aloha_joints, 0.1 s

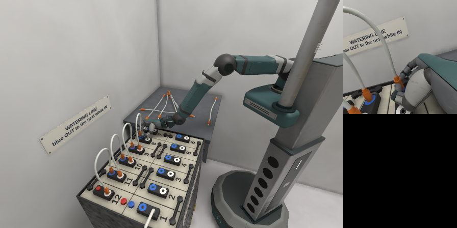R joints -70 78 72 -42 67, 292 736 903, -28 84 -47, 92 37 12, 2, tips 18 34 107, 19 58 109, 7 45 63. Torso joints 745. Base. Camera -408 858 1479, 77 -35 -54, -42 -91 -1
[-1.217, 1.358, 1.262, -0.741, 1.164, 0.03, 0.018, 0.034, 0.107, 0.019, 0.058, 0.109, 0.007, 0.045, 0.063, 0.745, 0.000, 0.000, 0.000]

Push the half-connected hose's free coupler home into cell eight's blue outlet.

[-1.217, 1.356, 1.266, -0.737, 1.163, 0.00, 0.020, 0.060, 0.089, 0.024, 0.032, 0.088, 0.007, 0.045, 0.063, 0.744, 0.000, 0.000, 0.000]
